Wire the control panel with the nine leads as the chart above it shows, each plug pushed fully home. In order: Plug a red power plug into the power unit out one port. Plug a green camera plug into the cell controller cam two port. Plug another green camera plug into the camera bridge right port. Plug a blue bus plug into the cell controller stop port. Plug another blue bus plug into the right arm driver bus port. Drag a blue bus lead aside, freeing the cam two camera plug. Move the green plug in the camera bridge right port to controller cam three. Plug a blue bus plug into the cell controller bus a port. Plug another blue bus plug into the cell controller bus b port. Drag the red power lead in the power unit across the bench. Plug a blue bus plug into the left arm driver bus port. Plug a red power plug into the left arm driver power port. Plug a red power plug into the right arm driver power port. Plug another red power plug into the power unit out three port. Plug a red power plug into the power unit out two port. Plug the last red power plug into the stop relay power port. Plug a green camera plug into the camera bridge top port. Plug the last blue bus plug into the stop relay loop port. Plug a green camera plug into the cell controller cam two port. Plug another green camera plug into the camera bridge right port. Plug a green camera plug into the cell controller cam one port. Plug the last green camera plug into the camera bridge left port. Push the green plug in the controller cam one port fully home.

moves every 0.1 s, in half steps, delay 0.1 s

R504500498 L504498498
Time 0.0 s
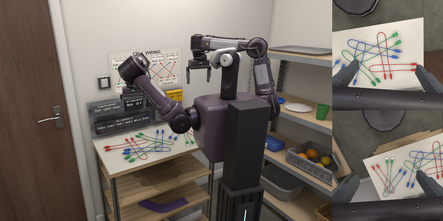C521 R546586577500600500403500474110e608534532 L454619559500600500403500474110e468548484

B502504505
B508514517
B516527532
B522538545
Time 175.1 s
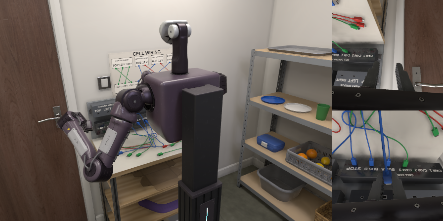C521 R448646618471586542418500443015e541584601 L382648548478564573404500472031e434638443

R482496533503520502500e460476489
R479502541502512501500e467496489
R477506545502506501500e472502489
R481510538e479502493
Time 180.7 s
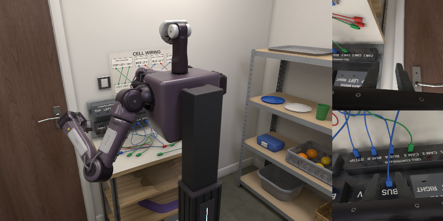C521 R446642621474585545413499451029e538579600 L382648548478564573404500472031e434638443

R547514448498480499500e550504514
R545522463498472499500e561516513
R544526474500466500500e571516512
R545528481500464500500
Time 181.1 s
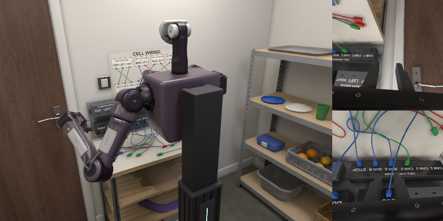C521 R455645612467585540422500437023e552581604 L382648548479564573404500472031e434638443

R542528482500462500500
R540526481500462500500
R542526482499462502500
R542528482499462502500
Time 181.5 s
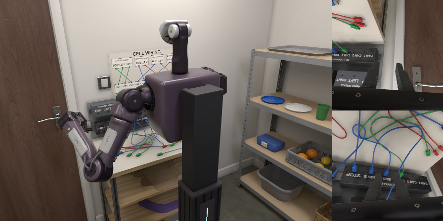C521 R464651608457585530443500418023e569584604 L382648548478564573404500472031e434638443

R544528483500462500500
R542526482500462500500
R542526482499462502500e559504485
R542528482499462502500e550500484
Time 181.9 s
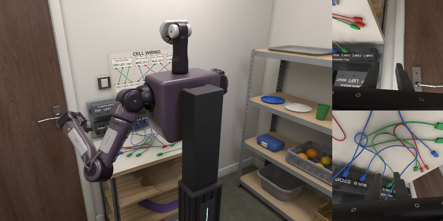C521 R473658604450585516469499405023e583586601 L382648548478564573404500472031e434638443

R542526482500462500500e547502485
R542528482500462500500e540502486
R542528482499462502500e533500486
R542528482499462502500
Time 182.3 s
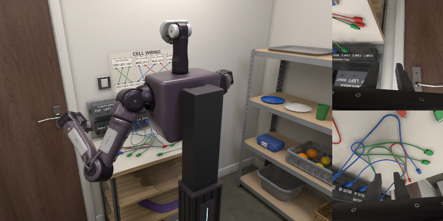C521 R482664601447585500498499400023e593586598 L382648548478564573404500472031e434638443

R542526482502462501500
R542526482502462501500
R541526484500462500500
R540528481500462500500
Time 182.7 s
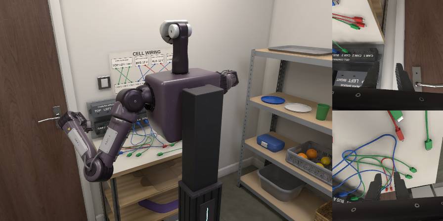C521 R491670597448584485527500404023e597586596 L382648548478564573404500472031e434638443

R540530481500464500500
R537530484499466502500
R529534484499472502500
R519538486500480500500
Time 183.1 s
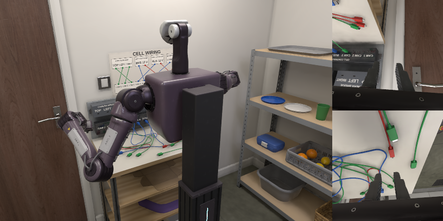C521 R499677594453584472551500414023e598588595 L382648549478564573404500472031e434638443

R509538489501488498500
R500534491500494500500
R497524494500498500500
hold
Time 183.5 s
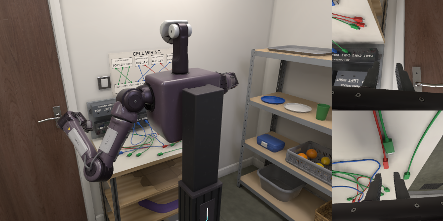C521 R500685592456584468558499419023e595590596 L382648549478564573404500472031e434638443

R501502498
hold
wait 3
R499498502
hold
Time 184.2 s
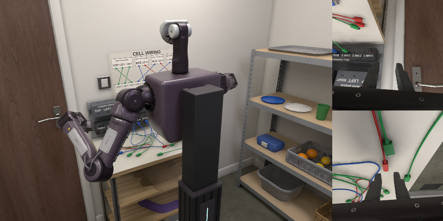C521 R500686592456584468558499419023e594591596 L382648549478564573404500472031e434638443

hold
hold
R496508495e487498507
R490518492
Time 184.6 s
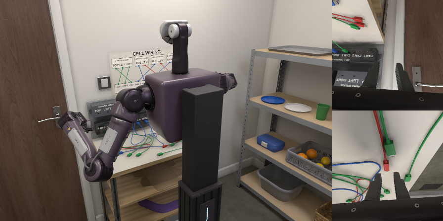C521 R500686592456584468558499419023e593590597 L382648549478564573404500472031e434638443

R487524490503502499500
R487528490
R489528491500502500500
R490524492500502500500
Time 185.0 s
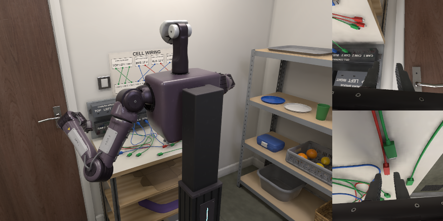C521 R497692590456584469557500418023e589594598 L382648549478564573404500471031e434638443

R496520495
R497512496
R500506496
hold
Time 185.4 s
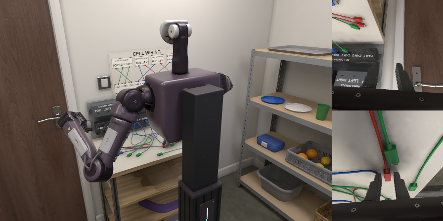C521 R495696589456585469557500418023e588595598 L382648549478564573404500472031e434638443

hold
R500498500500500500477
hold
hold
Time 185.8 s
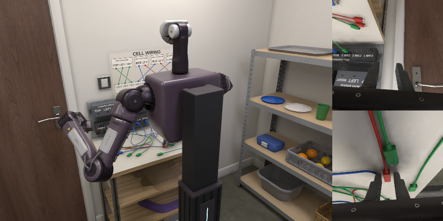C521 R495696589456585469557500418023e588595598 L382648548478564573404500472031e434638443

hold
hold
hold
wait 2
R504484500
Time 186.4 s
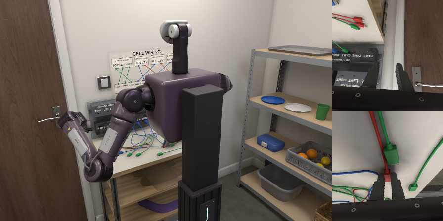C521 R495696589456585469557500418012e588595598 L382648548478564573404500472031e434638443

R506466501
R506450506502504501500
R502444508500508500500
R494448515500516500500
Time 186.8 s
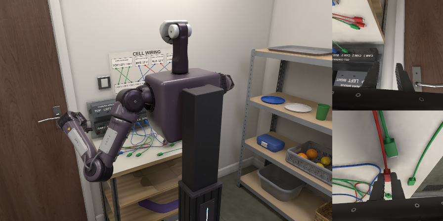C521 R496688590455585471555500416012e592591597 L382648549478564573404500472031e434638443

R487454520500524500500
R480458523500530500500
R476464528500534500500
R473466528499538502500e499492502
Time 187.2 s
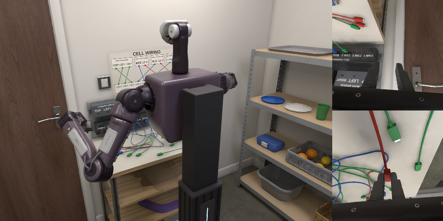C521 R492678595451585480538500407012e595589596 L382648549478564573404500472031e434638443

R471466527499538502500
R473466528502538501500
R474468527502538501500
R474468527500538500500
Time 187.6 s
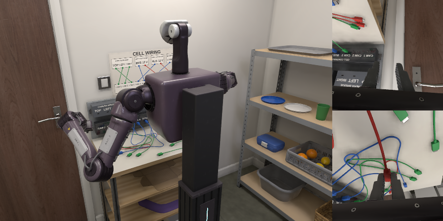C521 R486671602447584495509500400012e594588597 L382648549478564573404500472031e434638443

R473466528500538500500
R473466528500538500500
R474466527500538500500
R473466528500538500500e462492515
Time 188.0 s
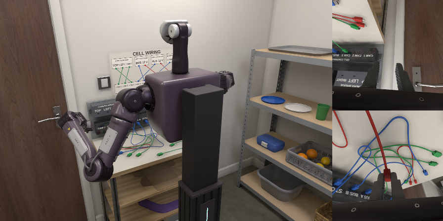C521 R480664608447584510480500402012e589588599 L382648549478564573404500472031e434638443

R473466528501538498500e454488518
R473468528501538498500e447490517
R473466528502538501500e447490514
R476466528502538501500
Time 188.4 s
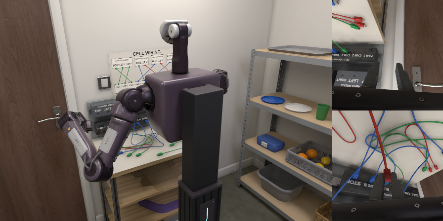C521 R473657614453585525453500412012e578586602 L382648548478564573404500471031e434638443

R476466528500538500500
R474466527500538500500
R474468527500538500500
R475468529500538500500
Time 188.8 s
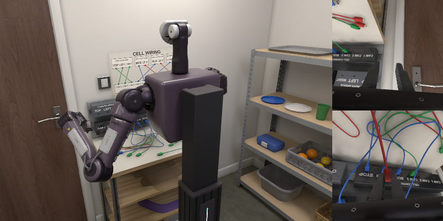C521 R467650621462584538429500429012e565583604 L382648548478564573404500471031e434638443

R475470532500536500500
R473478536500528500500
R473486540500520500500
R475496545502512501500
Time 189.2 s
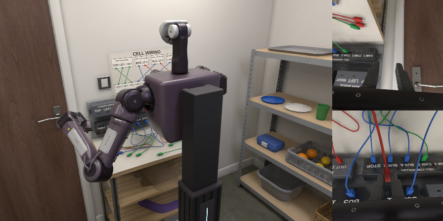C521 R460645628472585545415500448012e552581604 L382648548478564573404500471031e434638443

R477504545502506501500e465494492
R483508539
R488504530
R494504515
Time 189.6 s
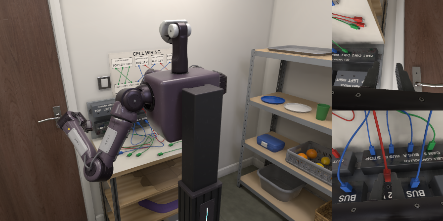C521 R455646638474585547412500452012e547581603 L382648548478564573404500472031e434637443

hold
hold
hold
hold
